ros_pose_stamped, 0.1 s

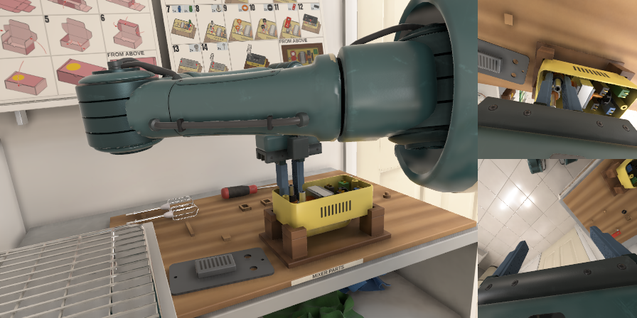R 415 -27 1236, 0 0 -100, 0 100 0, 110. L 314 367 989, 0 0 -100, 49 -87 0, 18. Base. Camera -270 352 1213, 95 18 -25, 16 -98 -9
right_pose: {position: {x: 0.4153, y: -0.0269, z: 1.2362}, orientation: {x: 0.000, y: 1.000, z: 0.000, w: 0.000}}
right_gripper: {position: 0.1100}
left_pose: {position: {x: 0.3143, y: 0.3670, z: 0.9895}, orientation: {x: 0.967, y: 0.255, z: 0.002, w: 0.002}}
left_gripper: {position: 0.0178}
base: {forward: 0.0000, left: 0.0000, turn_left: 0.000}

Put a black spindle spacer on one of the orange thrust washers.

right_pose: {position: {x: 0.4156, y: -0.0268, z: 1.2362}, orientation: {x: 0.000, y: 1.000, z: 0.000, w: 0.000}}
left_gripper: {position: 0.0328}
base: {forward: 0.0001, left: 0.0000, turn_left: 0.000}
